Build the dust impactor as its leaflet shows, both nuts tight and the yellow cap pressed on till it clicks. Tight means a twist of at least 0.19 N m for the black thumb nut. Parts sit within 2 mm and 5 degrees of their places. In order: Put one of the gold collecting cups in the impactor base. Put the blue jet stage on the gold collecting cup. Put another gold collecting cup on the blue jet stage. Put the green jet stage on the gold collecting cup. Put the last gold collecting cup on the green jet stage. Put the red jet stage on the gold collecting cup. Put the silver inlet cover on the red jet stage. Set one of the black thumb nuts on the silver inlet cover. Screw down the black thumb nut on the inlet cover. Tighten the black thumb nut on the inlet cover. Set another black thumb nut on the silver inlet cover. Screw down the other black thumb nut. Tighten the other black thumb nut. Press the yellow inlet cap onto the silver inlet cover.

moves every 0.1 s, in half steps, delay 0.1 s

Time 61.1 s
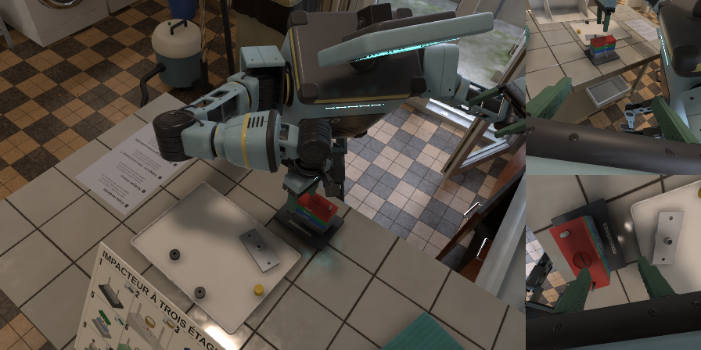C551 R535709391501600500427501432064e461671414 L652669439412544481480503598110e716710487

R433560453500516503500
R438564456499516501500
R447560462500516500500
R455550468500514500500
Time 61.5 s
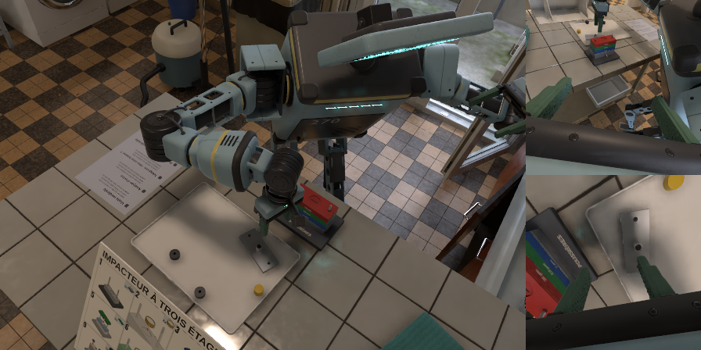C551 R521721382500600500419500442064e454678419 L652669439412544481480503598110e716710488

R469534477
R482520486499504501500
R493508495
hold
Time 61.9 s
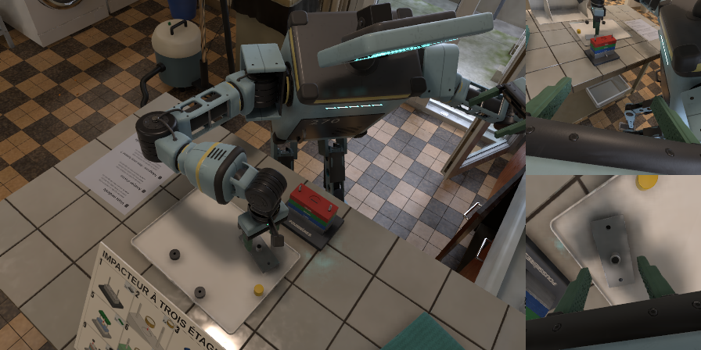C551 R515728377500600500416500446064e452681421 L652669439412544481480503598110e716710488

R500500500
hold
R500504500
R500522500e499500501
R500540500
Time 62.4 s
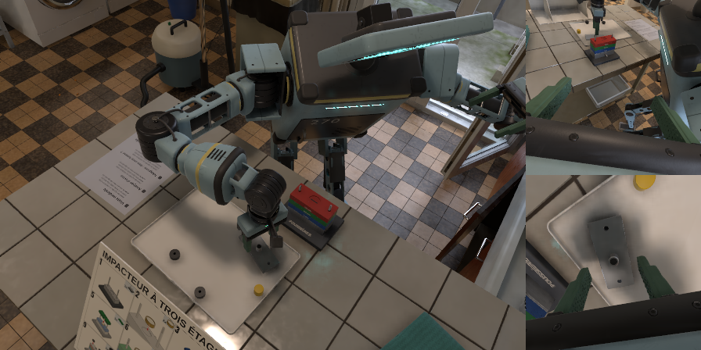C551 R515729377500600500416500446064e452681421 L652669439412544481480503598110e716710488

R500542497
R500536500
R500526500
R500516500
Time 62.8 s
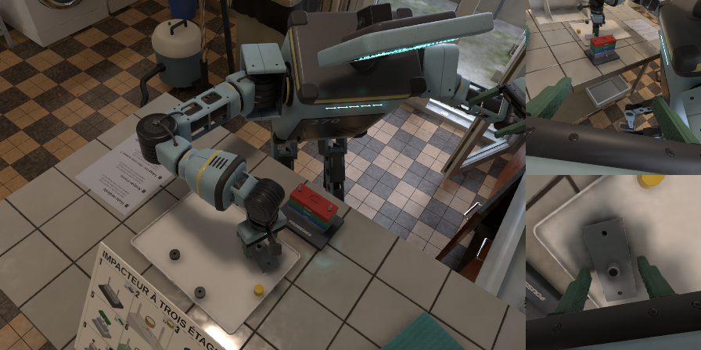C551 R515737377500600500416500446064e452683421 L652669439412544481480503598110e716710488

hold
R500502500
R500502500500500500474
hold
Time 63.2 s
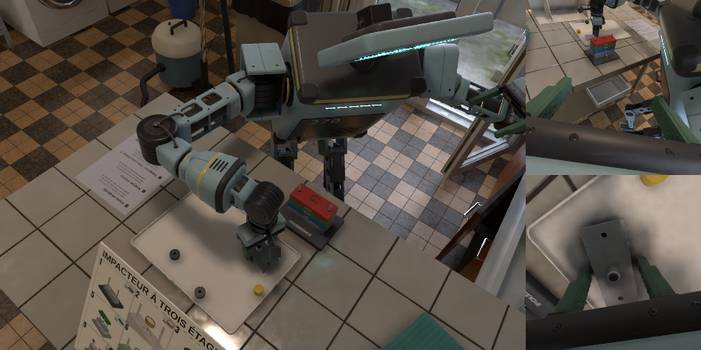C551 R515739377500600500416500446064e452684421 L652669439412544481480503598110e716710488

R500500500
hold
R500494500
R500474500
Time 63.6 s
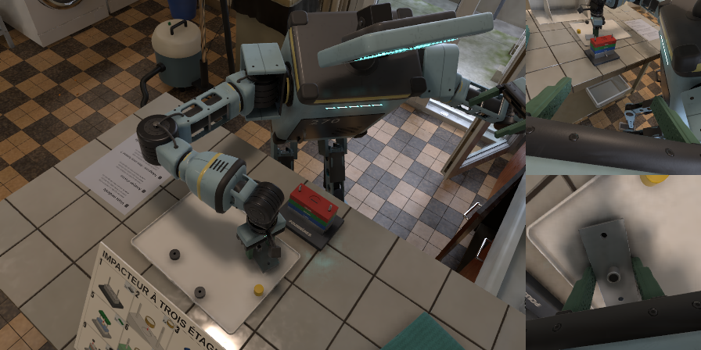C551 R515739377500600500416500446049e452684421 L652669439412544481480503598110e716710488

R503448500500498500500
R515424505500488500500
R531412510500478500500
R550412514500472500500e530462473
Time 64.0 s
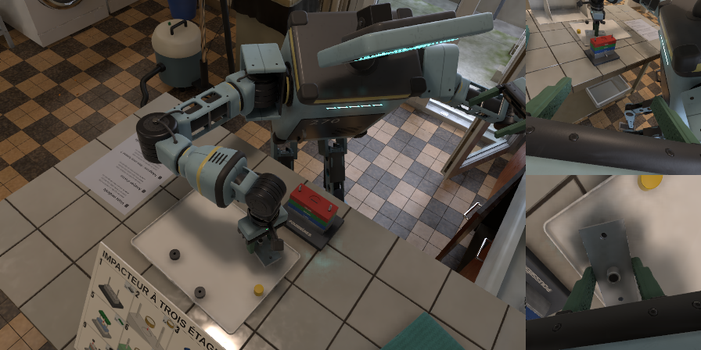C551 R517727378500600500419500441049e454679419 L652669439412544481480503598110e716710488

R563420516500472500500e540460467
R563428516500474500500e544462468
R555440513500478500500e540470472
R538458509500484500500e531480480
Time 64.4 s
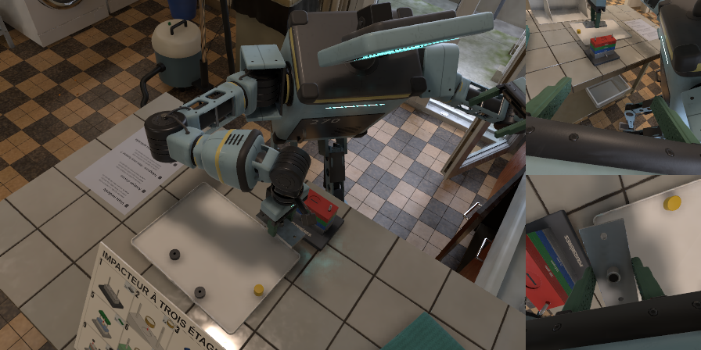C551 R530710381500600500433500426049e463671413 L653669439412544481480503598110e716710488

R522474507500492500500e518486490
R508488503e506492497
hold
hold
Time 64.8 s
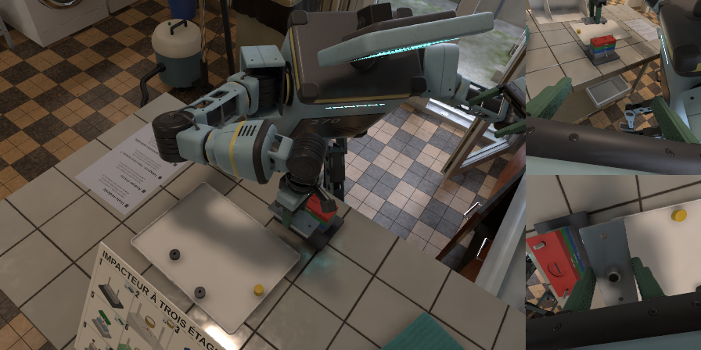C551 R534705382500600500437500423049e465669411 L652669439412544481480503598110e716710487

hold
R519500521
R537500544
R551500559500498500500
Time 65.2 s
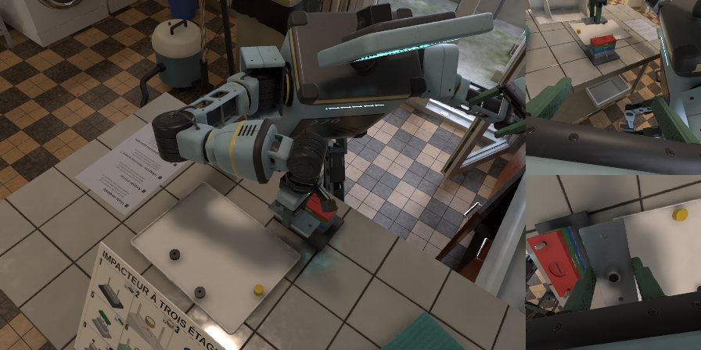C551 R537705385500600500436500423049e467668410 L652669438412544481480503598110e716710487

R553500565
R549500561500500500500
R541502552
R527508532
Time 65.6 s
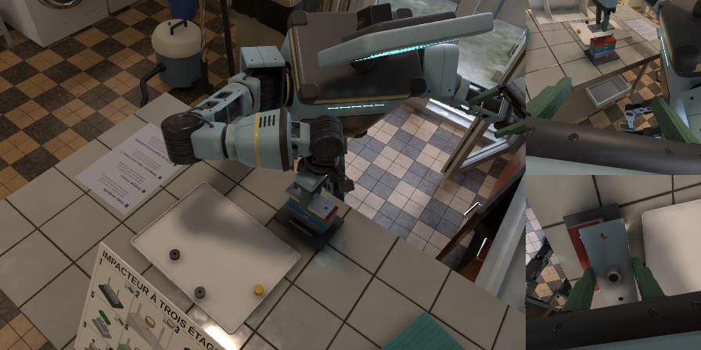C551 R548705398500600499437499422049e473666407 L652669439412544481480503598110e716710487

R513514515
R504518504
R500520500
R499520499e496504501
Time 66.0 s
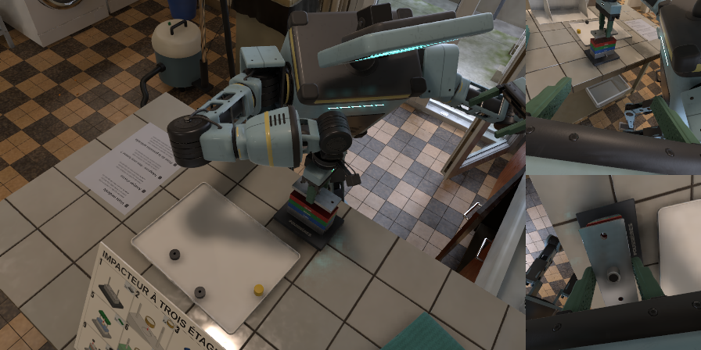C551 R550709402500600499437500423049e474668406 L652669439412544481480503598110e716710487

R500522500
R500522500
R500522500
R500512500
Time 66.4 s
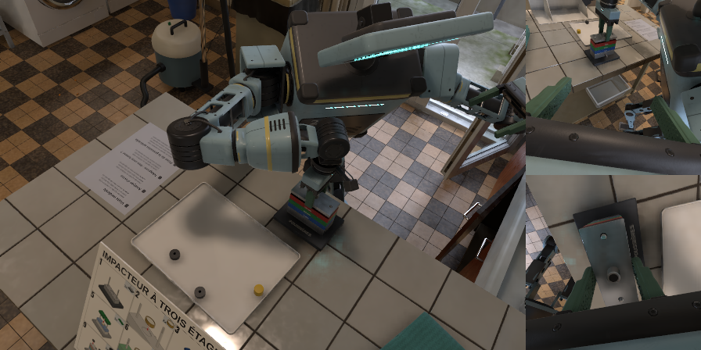C551 R550714402500600499437500422049e474669406 L652669439412544481480503598110e716710488

hold
hold
R500502500500500500512
hold
hold
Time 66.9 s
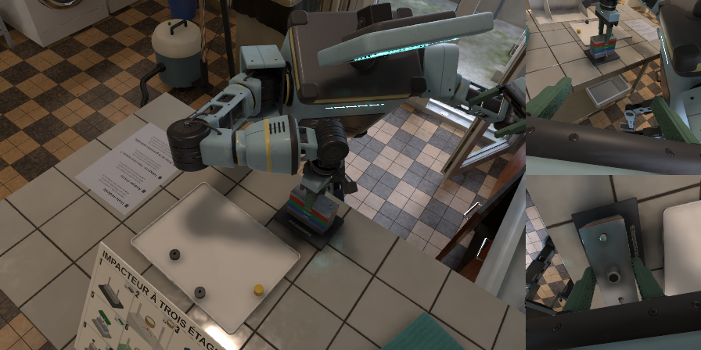C551 R550715402500600500437500422061e474670406 L652669439412544481480503598110e716710488

hold
R499484499500496500500
R496458498500492500500
R478450485500480500479
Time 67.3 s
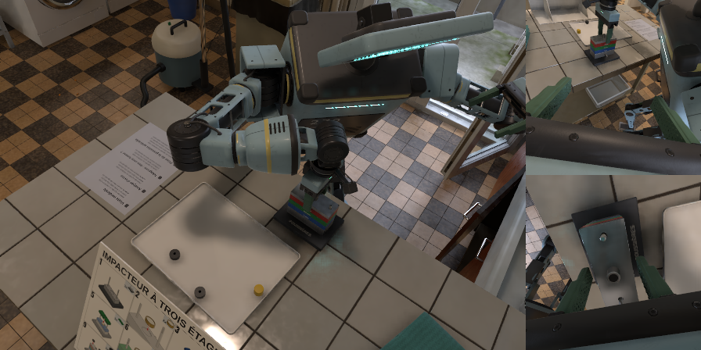C551 R550712401500600500438500421061e474668406 L652669439412544481480503598110e716710488

R450468462500460500500
R426492442500450500500
R418508436500448500500e447526531
R417518435499450501500e449524533
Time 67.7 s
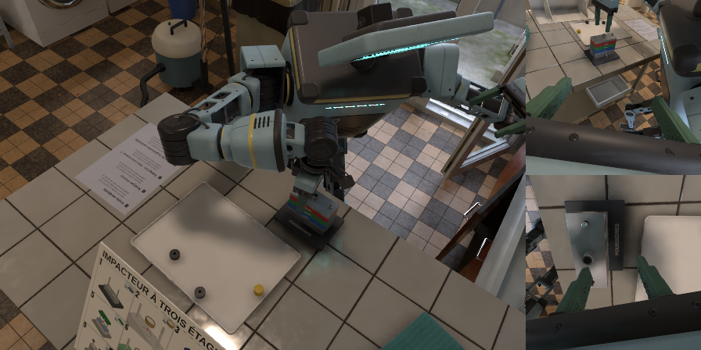C551 R538707392501600500464500407061e464671412 L652669439412544481480503598110e716710488

R420524438499452501500e456524532
R420528438499452501500e465522529
R420532438500452500500
R420530438500452500500
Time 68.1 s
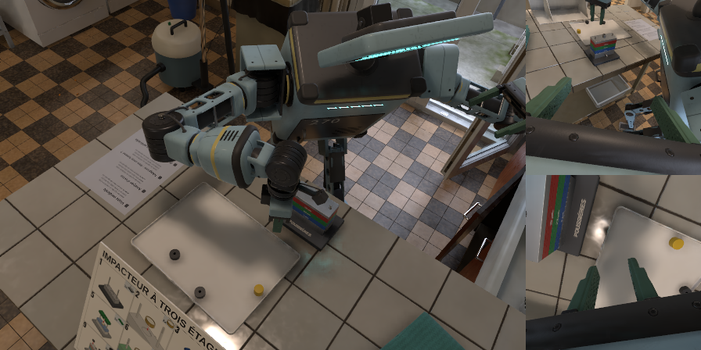C551 R521712379501600500500500400040e455676418 L653669439412544481480503598110e716710488

R420532438499452501500
R421530437499450501500
R422530438499450501500
R421532439499450501500
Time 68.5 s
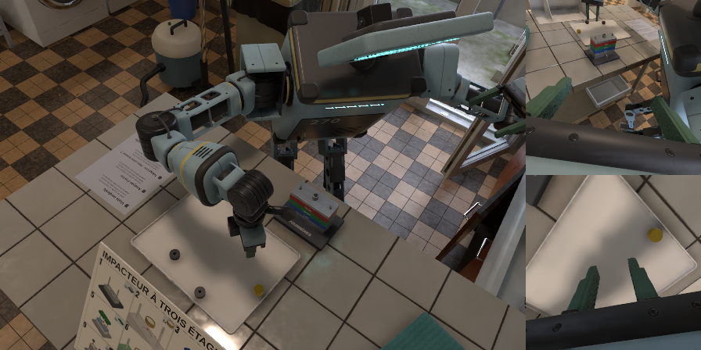C551 R503719365501600501535500406040e452680421 L652669439412544481480503598110e716710488

R420532438499450501500
R425530441499454501500e503502497
R435526446499458501500
R450518456497466500500
